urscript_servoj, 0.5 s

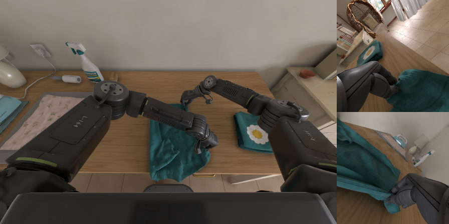R joints 66 31 -84 63 115 -52 -69, 577 -100 838, 1 10 -100, 12 99 10, 0, tips 14 34 106, 19 45 106, 3 42 106, -10 38 102, -23 40 92. L joints 77 -2 -112 95 64 -41 18, 326 -179 834, 1 10 -99, 0 99 10, 0, tips 12 -32 104, 18 -42 105, 3 -40 106, -10 -38 102, -24 -40 92. Torso joints 742. Base. Head 0 54. Camera 127 -2 1402, 58 0 -82, 0 -100 0
servoj([1.1462, 0.5419, -1.4659, 1.1067, 2.0080, -0.9086, -1.2094]) # right
rq_move(255) # right
set_thumb([0.014, 0.034, 0.106]) # right
set_index([0.019, 0.045, 0.106]) # right
set_middle([0.003, 0.042, 0.106]) # right
set_ring([-0.010, 0.038, 0.102]) # right
set_little([-0.023, 0.040, 0.092]) # right
servoj([1.3486, -0.0341, -1.9480, 1.6641, 1.1222, -0.7084, 0.3130]) # left
rq_move(255) # left
set_thumb([0.012, -0.032, 0.104]) # left
set_index([0.018, -0.042, 0.105]) # left
set_middle([0.003, -0.040, 0.106]) # left
set_ring([-0.010, -0.038, 0.102]) # left
set_little([-0.024, -0.040, 0.092]) # left
set_torso([0.742])
set_base([0.000, 0.000, 0.0000])
set_head([-0.0015, 0.9495])

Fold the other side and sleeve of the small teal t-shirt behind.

servoj([1.1513, 0.5383, -1.4703, 1.1137, 2.0001, -0.9057, -1.1940]) # right
set_thumb([0.018, 0.074, 0.082]) # right
set_index([0.015, 0.022, 0.095]) # right
set_middle([0.004, 0.029, 0.099]) # right
servoj([1.3475, -0.0136, -1.9447, 1.6842, 1.1077, -0.6970, 0.3183]) # left
set_thumb([0.018, -0.067, 0.083]) # left
set_index([0.015, -0.021, 0.094]) # left
set_middle([0.004, -0.028, 0.099]) # left
set_little([-0.023, -0.040, 0.092]) # left
set_base([0.000, 0.000, 0.0002])
